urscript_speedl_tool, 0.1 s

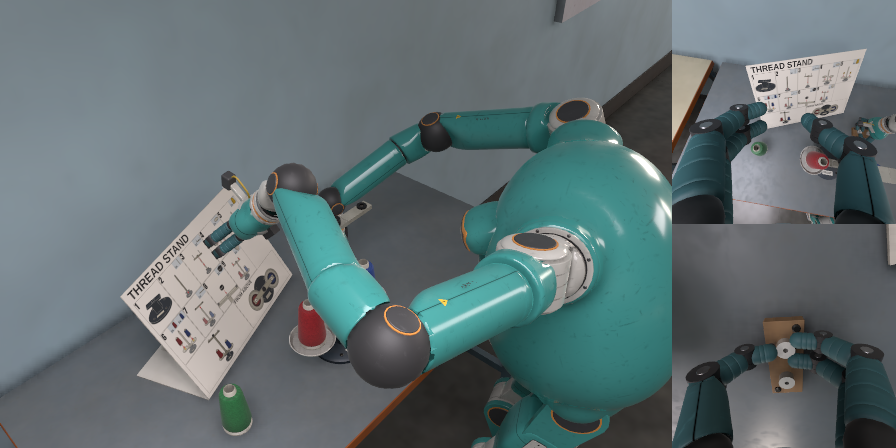R -55 1075 1180, 0 100 1, -72 -1 69, 10, tips 0 -15 129, 12 14 130, -12 11 130. L -222 656 829, -57 70 43, 60 0 80, 38, tips 0 28 146, 12 -27 146, -12 -27 146. Base. Camera 1088, -3 61 79, 100 5 0

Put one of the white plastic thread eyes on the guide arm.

speedl(in_tool([-0.008, -0.002, -0.015, 0.00, 0.00, 0.00]), a=5) # right
rq_move(255) # right
set_thumb([0.000, 0.000, 0.000]) # right
set_index([0.000, 0.000, 0.000]) # right
set_middle([0.000, 0.000, 0.000]) # right
speedl(in_tool([0.000, 0.000, 0.000, 0.00, 0.00, 0.00]), a=5) # left
rq_move(179) # left
set_thumb([0.000, 0.000, 0.000]) # left
set_index([0.000, 0.000, 0.000]) # left
set_middle([0.000, 0.000, 0.000]) # left
set_base([0.000, 0.000, 0.00])
